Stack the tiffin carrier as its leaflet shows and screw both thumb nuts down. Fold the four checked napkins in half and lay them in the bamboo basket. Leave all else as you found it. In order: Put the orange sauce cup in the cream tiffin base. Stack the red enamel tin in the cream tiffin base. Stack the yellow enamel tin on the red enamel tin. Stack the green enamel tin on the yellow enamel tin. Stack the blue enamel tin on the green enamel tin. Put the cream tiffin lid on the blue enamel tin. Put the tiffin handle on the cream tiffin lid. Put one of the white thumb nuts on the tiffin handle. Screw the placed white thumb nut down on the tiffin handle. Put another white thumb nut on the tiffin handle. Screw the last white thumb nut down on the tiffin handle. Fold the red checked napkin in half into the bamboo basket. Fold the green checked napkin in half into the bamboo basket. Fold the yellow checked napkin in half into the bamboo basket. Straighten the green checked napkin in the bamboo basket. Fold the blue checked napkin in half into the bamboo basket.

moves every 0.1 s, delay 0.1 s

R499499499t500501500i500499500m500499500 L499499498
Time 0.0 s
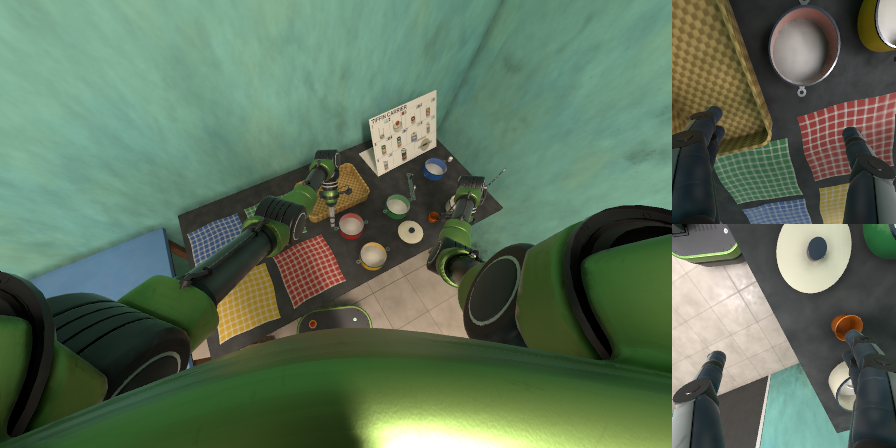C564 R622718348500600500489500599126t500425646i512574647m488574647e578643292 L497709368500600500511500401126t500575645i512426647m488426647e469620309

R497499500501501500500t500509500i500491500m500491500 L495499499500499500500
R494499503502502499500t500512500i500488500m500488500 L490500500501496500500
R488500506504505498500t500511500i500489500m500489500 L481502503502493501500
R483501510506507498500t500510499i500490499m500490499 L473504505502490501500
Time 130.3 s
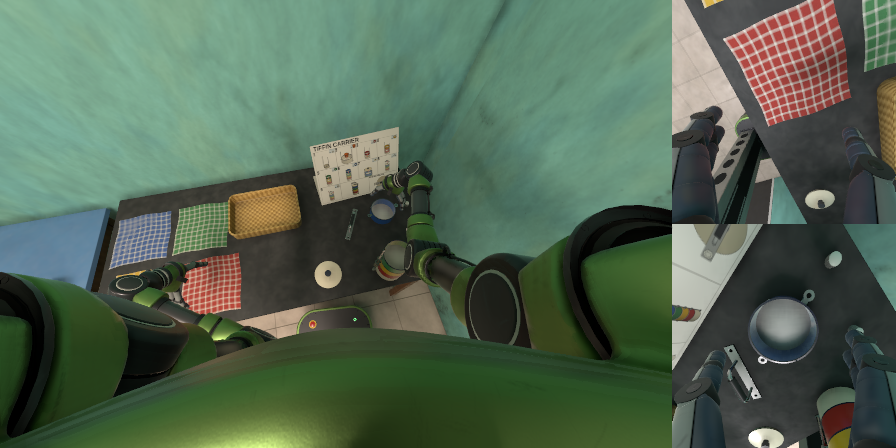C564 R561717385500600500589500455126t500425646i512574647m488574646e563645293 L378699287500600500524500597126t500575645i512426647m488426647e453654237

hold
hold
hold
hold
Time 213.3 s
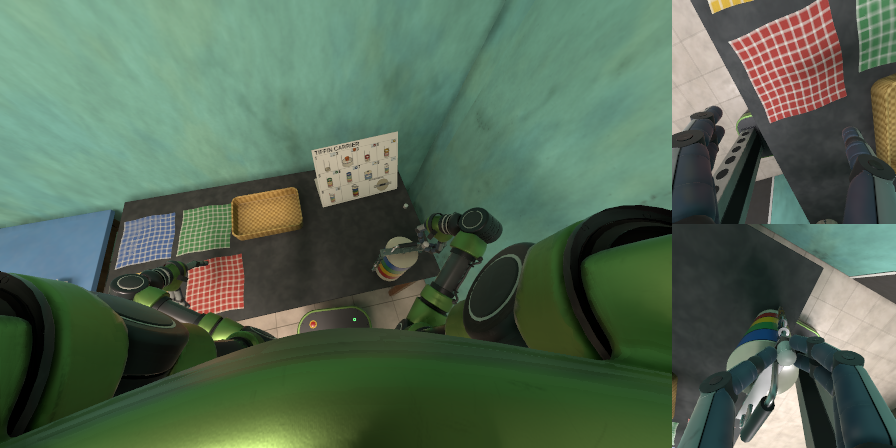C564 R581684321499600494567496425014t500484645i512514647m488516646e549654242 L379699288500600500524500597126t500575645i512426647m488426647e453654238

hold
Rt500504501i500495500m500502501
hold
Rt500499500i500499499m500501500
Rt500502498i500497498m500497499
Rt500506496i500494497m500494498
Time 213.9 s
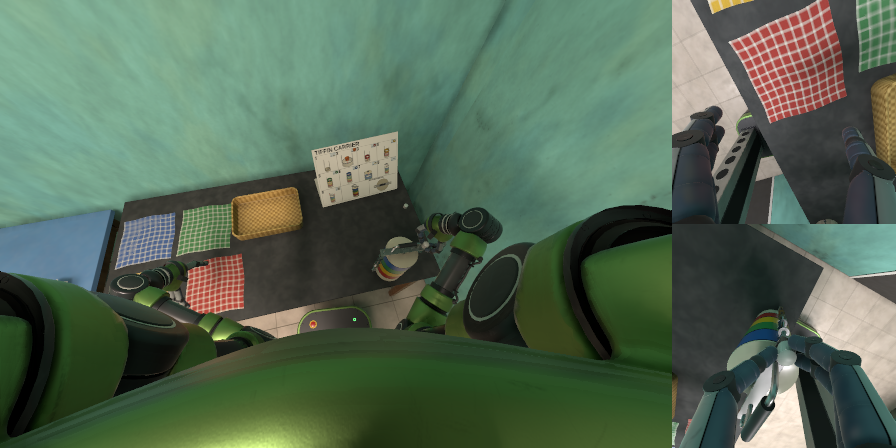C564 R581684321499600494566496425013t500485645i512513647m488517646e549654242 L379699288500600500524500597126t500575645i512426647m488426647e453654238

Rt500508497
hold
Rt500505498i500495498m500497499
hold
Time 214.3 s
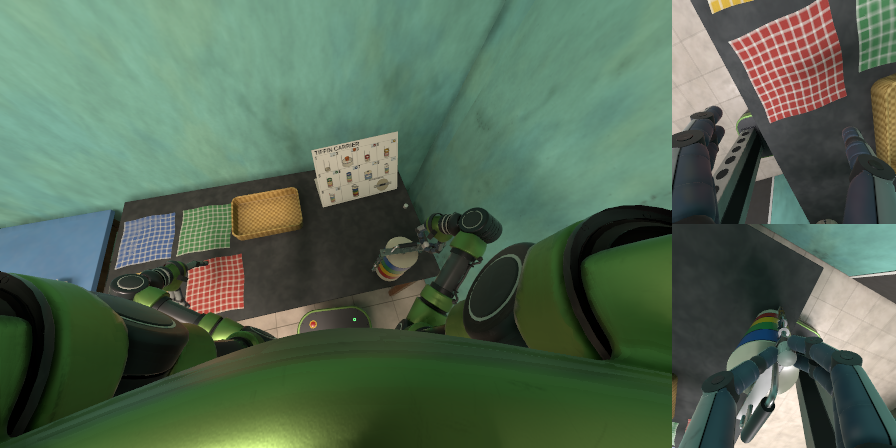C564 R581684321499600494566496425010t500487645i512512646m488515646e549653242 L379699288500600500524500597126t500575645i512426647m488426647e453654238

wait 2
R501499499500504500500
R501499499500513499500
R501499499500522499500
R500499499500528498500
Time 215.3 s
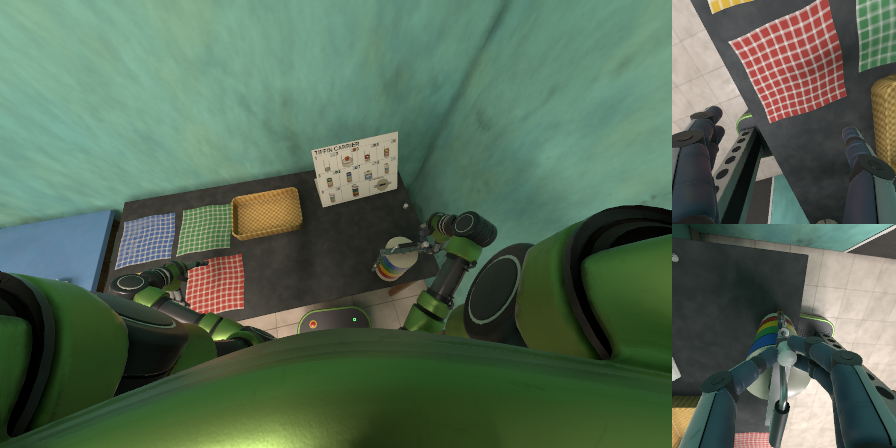C564 R581684321499600493531494405010t500486644i512512646m488515646e546652235 L379699288500600500524500597126t500575645i512426647m488426647e453654238

Rt500507498i500494498m500495499
Rt500508497
Rt500504498i500495498m500497499
hold
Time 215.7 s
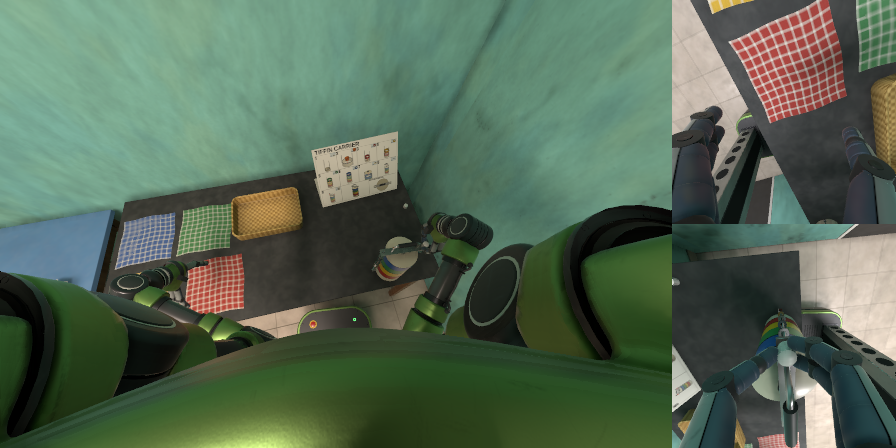C564 R581684321499600494520494402010t500486644i512512646m488515646e546652234 L379699288500600500524500597126t500575645i512426647m488426647e453654238

Rt500503499i500496499m500498499
Rt500502500i500499500m500499500
Rt500500501i500501500m500501500
Rt500499500i500502500m500502500
R500500499
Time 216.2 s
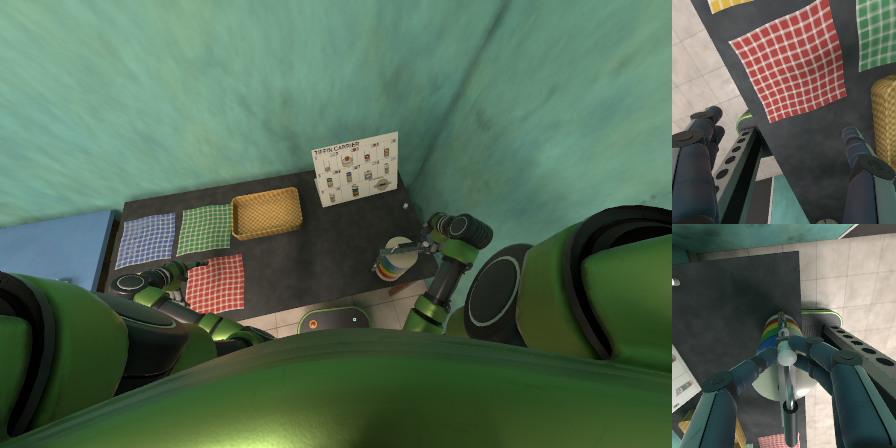C564 R581684321499600494521495402013t500485645i512514647m488516646e546652234 L379699288500600500524500597126t500575645i512426647m488426647e453654238

Rt500499499
hold
Rm500499500
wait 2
R500500499500496500500i500500499m500499500
R500500499500487501500
R500499499500478501500
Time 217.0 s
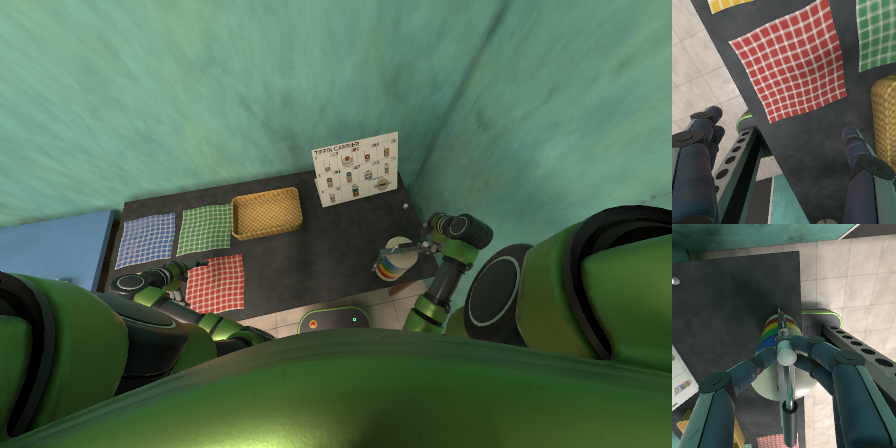C564 R581684321499600494525494403014t500484644i512515646m488516646e546652235 L379699288500600500524500597126t500575645i512426647m488426647e453654239

R501499499500472502500
R501499500500470502500
R501500500500469502500
R501500500501474502500
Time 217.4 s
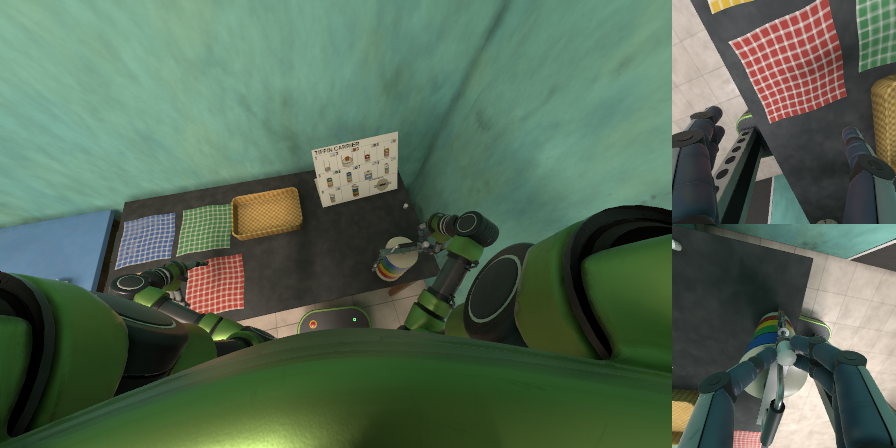C564 R581684321499600494555495416014t500484644i512515646m488516646e548653240 L379699288500600500524500597126t500575645i512426647m488426647e453654238

R500500499501483501500
R500499499500492501500i500500501
hold
hold
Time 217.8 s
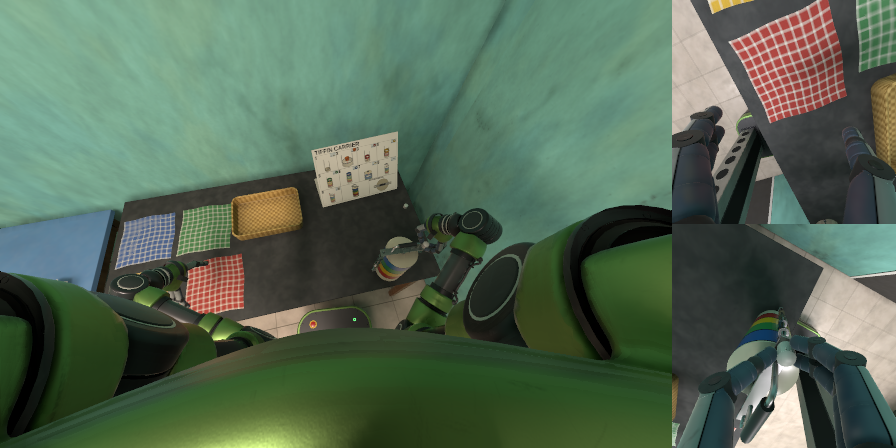C564 R581684321499600494566496425014t500484644i512515646m488516646e549653242 L379699288500600500524500597126t500575645i512426647m488426647e453654238

R501500499
hold
Rm500499500
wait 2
Rt500497501i500495500m500501500
hold
Ri500495500
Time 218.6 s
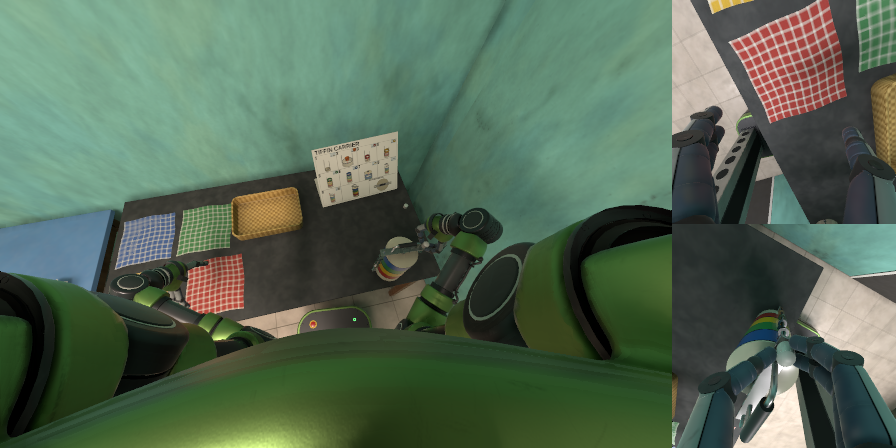C564 R582684321499600494566496425015t500482645i512512647m488516646e549654242 L379699288500600500524500597126t500575645i512426647m488426647e453654238

Rt500501500i500499499m500499500
Rt500505498i500497498m500497499
Rt500508497i500494497m500494498
Rt500508497i500493497m500493498
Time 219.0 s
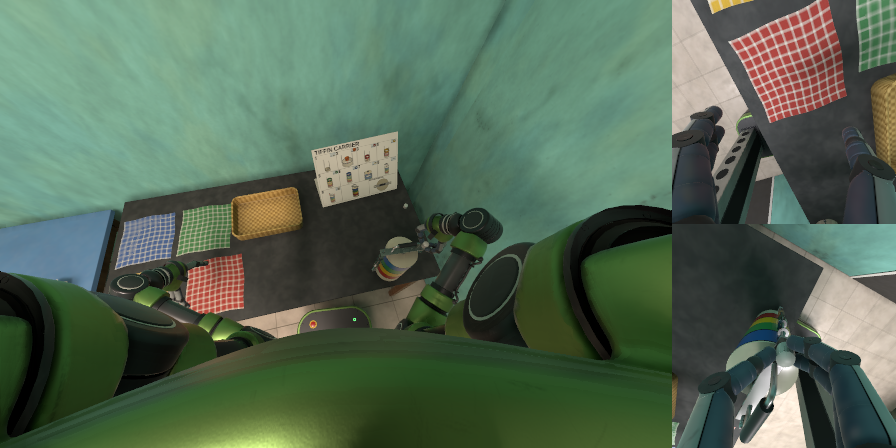C564 R582684321499600494566496425011t500485644i512511646m488515646e549653242 L379699288500600500524500597126t500575645i512426647m488426647e453654238

Rt500505498i500495498m500495498
Rm500496499
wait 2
R500499499500504500500
R500499499500513499500
R500499499500522499500
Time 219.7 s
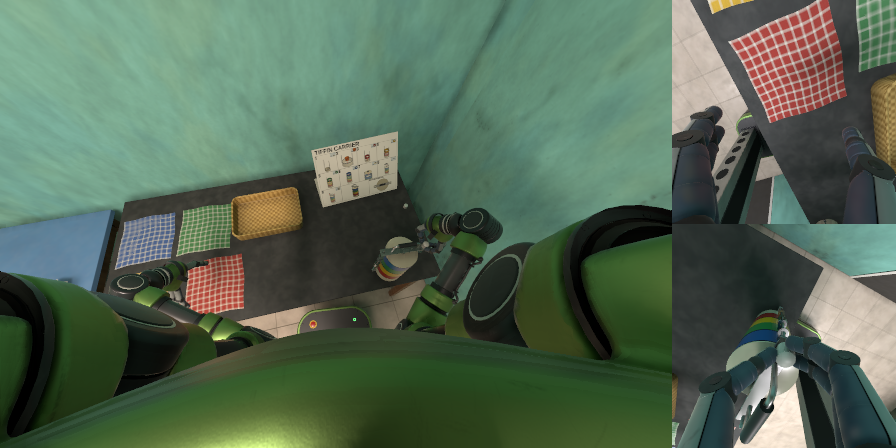C564 R582684321499600494565496424010t500485644i512510646m488514646e549653241 L379699288500600500524500597126t500575645i512426647m488426647e453654238

R500499498500528498500
R500499498500530498500t500505498i500495498m500495498
R499499499501530498500t500506498i500494498m500494498
R499499499501526498500
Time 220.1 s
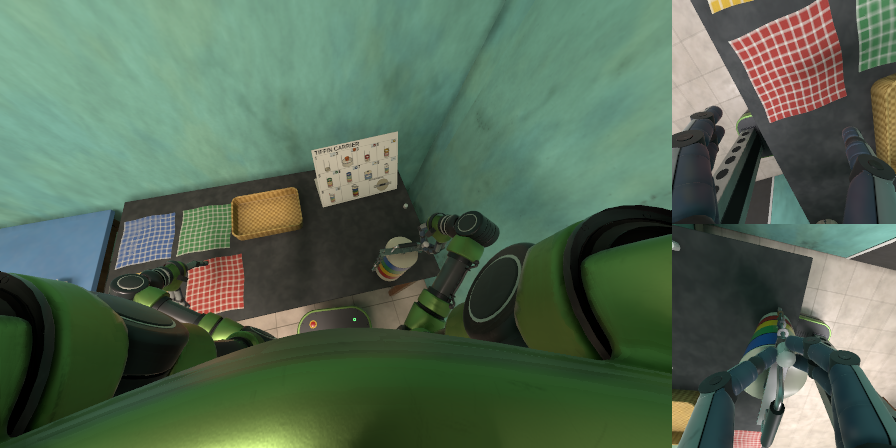C564 R582684320499600493539494408010t500485644i512510646m488514646e547652236 L379699288500600500524500597126t500575645i512426647m488426647e453654238

R500499499501517499500
hold
hold
hold
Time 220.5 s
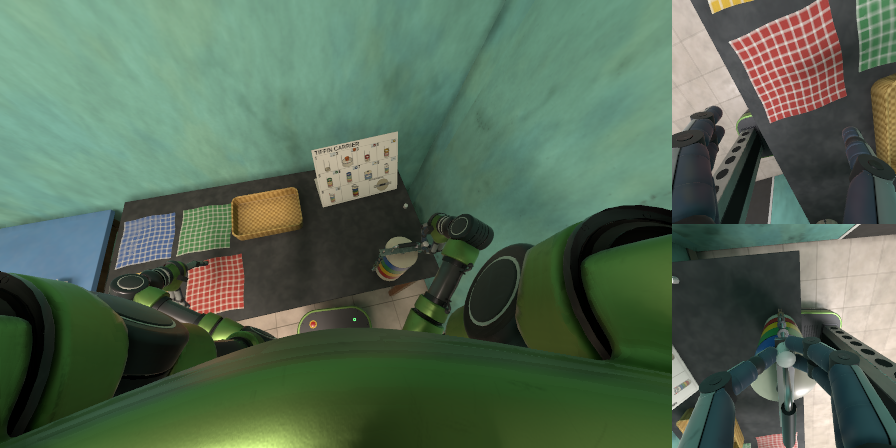C564 R582684321499600494521495402010t500485644i512510646m488514646e546652234 L379699288500600500524500597126t500575645i512426647m488426647e453654239

hold
Rt500505498i500495498m500496499
Rt500502499i500498499m500498499
Rt500499500i500501500m500501500
Rt500499500
hold
R500500499
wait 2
R500500499500496500500
R500500499500487501500
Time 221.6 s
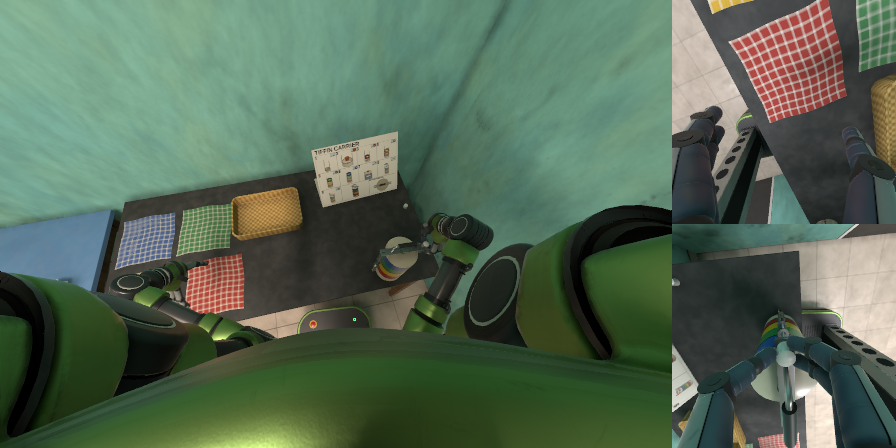C564 R582684320499600494521495402013t500484644i512511646m488515646e546652234 L379699288500600500524500597126t500575645i512426647m488426647e453654238

R499499499500478501500
R499499500500472502500
R499499500500470502500
R500500500500469502500i500499499
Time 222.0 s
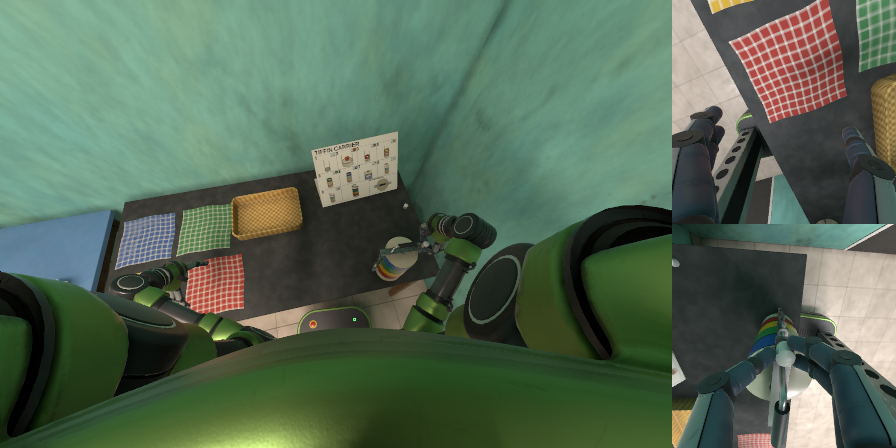C564 R581684320499600494543495410013t500484644i512512646m488515646e547653238 L379699288500600500524500597126t500575645i512426647m488426647e453654238

R500500499501474502500
R500500499501483502500i500498499
R500499499500492501500
hold
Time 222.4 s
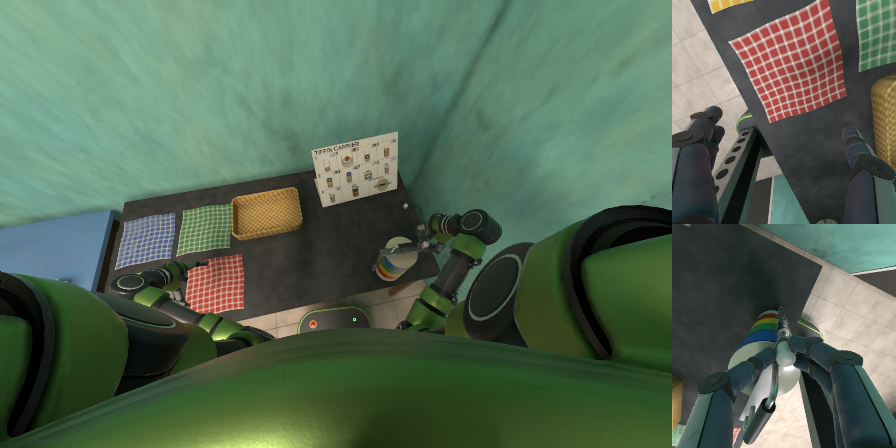C564 R581684320499600494566497425013t500484644i512512646m488515646e549653241 L379699288500600500524500597126t500575645i512426647m488426647e453654238

R500499499500499500500
hold
Ri500497500
hold
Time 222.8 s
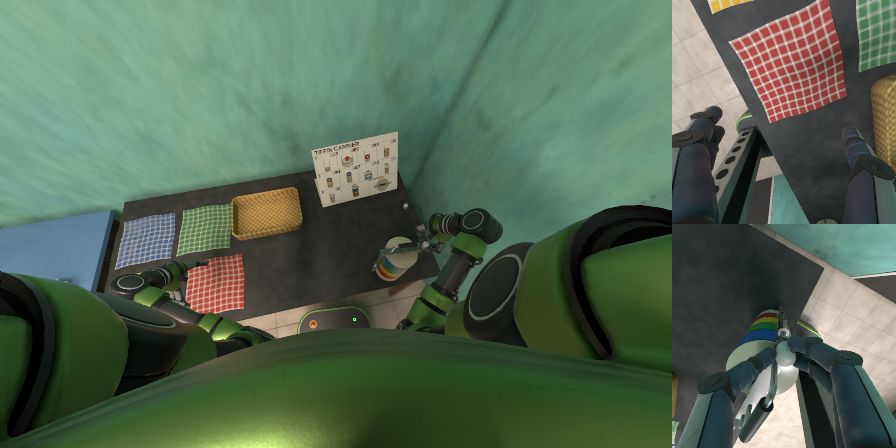C564 R581684320499600494567497426013t500484644i512512646m488515646e549653242 L379699288500600500524500597126t500575645i512426647m488426647e453654238

hold
Rt500497502i500501500m500497501
hold
Rt500497501m500496500
Rt500503499i500497499m500499499
Rt500507497i500494498m500497498
